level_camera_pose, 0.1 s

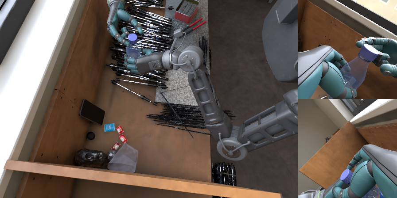R -51 452 420, 74 22 -64, -66 1 -75, 33, tips 15 14 124, 15 80 126, 7 44 75, -10 40 66. L -56 536 413, -55 47 69, 79 1 62, 42, tips 14 -17 124, 21 -74 125, 4 -75 126, -13 -73 122. Base. Camera 775, 0 92 39, 100 0 0
R487613355574522436434501425033t500500500i500500500m500500500r500500500 L486634353445547569579501562042t500500500i500500500m500500500r500500500 B500500500

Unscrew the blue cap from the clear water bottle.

R485612357562540432426501433033m500500499 L486635353439547564572501569027t503469492i499518496m500510497r500503500
